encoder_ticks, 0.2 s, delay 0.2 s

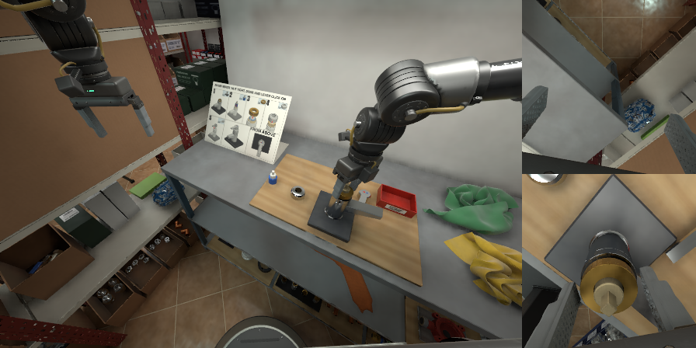R joints 125 37 -120 121 -69 20 -33, 460 -263 149, 0 0 -100, 41 -91 0, 57. L joints 139 29 -130 85 -84 42 134, 542 327 309, 0 0 -100, 0 100 0, 110. Torso joints 721. Base. Camera 132 -3 541, 72 -3 -70, -4 -100 0
3471,2463,681,3421,1263,2273,1667,57,3628,2372,575,3013,1096,2529,3568,110,721,0,0,2048

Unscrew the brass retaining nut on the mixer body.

3456,2470,706,3420,1241,2268,2238,57,3628,2372,575,3013,1096,2528,3568,110,722,0,0,2048
